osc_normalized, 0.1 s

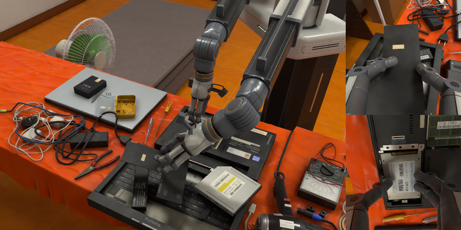R 481 335 763, 2 1 -100, 70 71 2, 36, tips 0 -28 145, 12 26 147, -12 26 146. L 674 547 826, 69 -31 -65, -50 -86 -11, 43, tips 0 31 145, 12 -18 144, -12 -41 147. Camera 879 1201 1497, -26 -75 -61, -95 31 2

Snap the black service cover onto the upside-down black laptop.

[-0.001, 0.005, -0.003, 0.000, 0.000, 0.000, 0.42, 0.000, 0.000, 0.000, 0.000, 0.000, 0.000, 0.000, 0.000, 0.000, 0.000, 0.000, 0.000, 0.000, 0.000, 0.000, 0.55, 0.000, 0.000, 0.000, 0.000, 0.000, 0.000, 0.000, 0.000, 0.000]
